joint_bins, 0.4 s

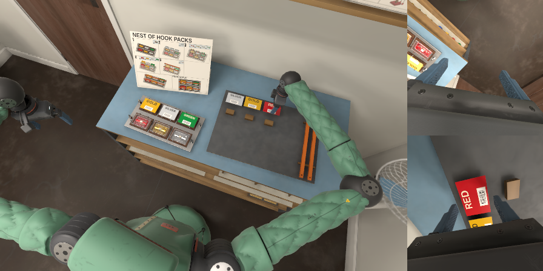R joints 104 58 -105 91 97 -87 -51, 832 -449 64, 0 -1 -100, -99 13 0, 76. L joints 127 87 -90 130 116 -115 68, 445 470 291, 0 0 -100, -34 94 0, 110. Torso joints 464. Base. Camera 214 -148 1000, 37 5 -93, 17 -99 2

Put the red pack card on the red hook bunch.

126 128 128 128 127 129 128 176 128 128 128 128 128 128 128 255 128 128 128 128
